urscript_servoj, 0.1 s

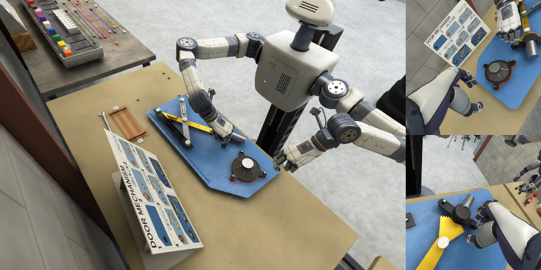R joints 92 24 -94 90 124 -67 -63, 466 22 63, 0 -1 -100, -53 85 0, 13, tips 15 26 124, 15 66 126, 6 43 74, -10 40 66, -21 39 59. L joints 60 87 -40 131 90 -71 21, 421 299 163, 0 -1 -100, -91 42 0, 47, tips 15 -16 124, 24 -78 125, 6 -78 125, -10 -41 66, -21 -39 60. Torso joints 617. Base. Camera 946 420 826, -43 -47 -77, -78 62 6
servoj([1.6050, 0.4115, -1.6436, 1.5766, 2.1673, -1.1775, -1.0988]) # right
rq_move(220) # right
set_thumb([0.015, 0.026, 0.124]) # right
set_index([0.015, 0.066, 0.126]) # right
set_middle([0.006, 0.043, 0.074]) # right
set_ring([-0.010, 0.040, 0.066]) # right
set_little([-0.021, 0.039, 0.059]) # right
servoj([1.0416, 1.5148, -0.6920, 2.2943, 1.5651, -1.2399, 0.3667]) # left
rq_move(131) # left
set_thumb([0.015, -0.016, 0.124]) # left
set_index([0.024, -0.078, 0.125]) # left
set_middle([0.006, -0.078, 0.125]) # left
set_ring([-0.010, -0.041, 0.066]) # left
set_little([-0.021, -0.039, 0.060]) # left
set_torso([0.617])
set_base([0.000, 0.000, 0.0000])

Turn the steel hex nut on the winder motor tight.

servoj([1.6056, 0.4034, -1.6437, 1.5710, 2.1634, -1.1712, -1.0907]) # right
rq_move(217) # right
set_index([0.008, 0.065, 0.125]) # right
set_middle([0.006, 0.044, 0.073]) # right
servoj([1.0407, 1.5153, -0.6928, 2.2929, 1.5654, -1.2385, 0.3650]) # left
rq_move(132) # left
